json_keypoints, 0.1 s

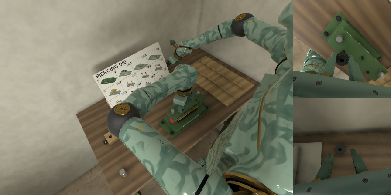R 630 -397 59, 55 -6 -84, -10 -100 1, 42. L 343 -72 158, 0 1 -100, 23 -97 -1, 27. Base. Camera 156 298 779, 46 -41 -79, -77 -63 -12
{"right": {"points": [564.3, -389.6, 159.2, 632.9, -365.9, 58.8, 627.0, -427.3, 59.2]}, "left": {"points": [343.4, -73.1, 277.8, 348.4, -95.1, 157.6, 337.9, -49.5, 157.9]}, "base": [0.0, 0.0, 0.000]}

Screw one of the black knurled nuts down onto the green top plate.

{"right": {"points": [566.4, -388.9, 154.6, 635.9, -363.5, 55.3, 630.9, -425.0, 55.2]}, "left": {"points": [342.6, -75.0, 275.3, 345.1, -84.8, 155.3, 340.3, -65.4, 155.3]}}
